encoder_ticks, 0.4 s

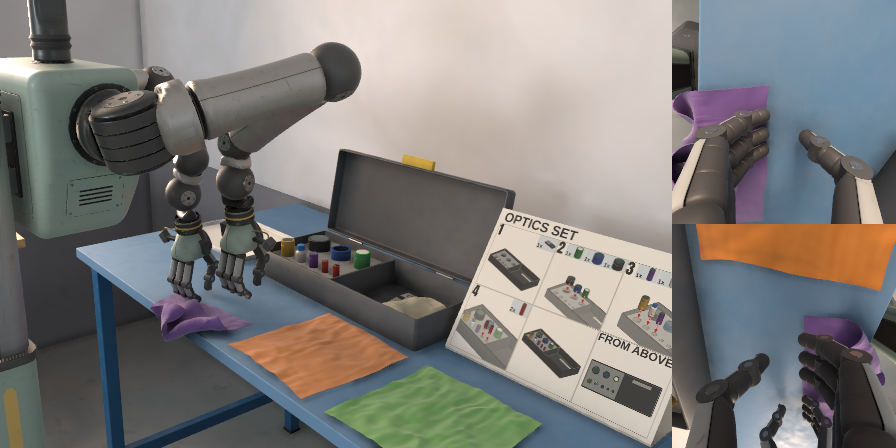R joints 107 19 -124 129 -59 -11 5, 392 -87 76, 13 2 -99, -98 -14 -13, 33, tips 0 -26 145, 23 25 147, 0 25 147, -23 25 147. L joints 92 16 -119 124 -68 -21 24, 367 69 21, 13 2 -99, 98 14 13, 33, tips 0 26 145, 23 -25 146, 0 -24 146, -23 -24 146. Torso joints 790. Base. Camera -431 -1202 647, 66 69 -30, 72 -69 2
3269,2262,633,3511,1382,1918,2110,33,0,-26,145,23,25,147,0,25,147,-23,25,147,3093,2226,698,3460,1272,1809,2321,33,0,26,145,23,-25,146,0,-24,146,-23,-24,146,790,0,0,2048

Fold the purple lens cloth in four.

3243,2253,622,3503,1388,1891,2109,33,0,-25,145,23,25,147,0,25,147,-23,25,147,3092,2227,698,3459,1273,1806,2320,33,0,27,144,23,-26,147,0,-25,147,-23,-24,146,790,0,0,2048
